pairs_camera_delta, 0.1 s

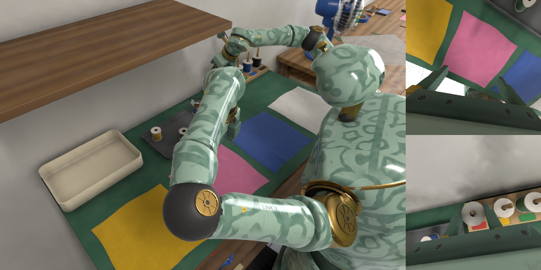R 55 -267 1116, -37 34 86, 72 -48 50, 46. L 47 41 723, 1 72 69, 53 -59 61, 110. Base. Camera 1480, 0 -72 -69

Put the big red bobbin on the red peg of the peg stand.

R: position x=+0 y=+4 z=+4 grip=-4 | L: position x=+0 y=+0 z=+0 | base forward=+0 left=+0 turn_left=+0.0
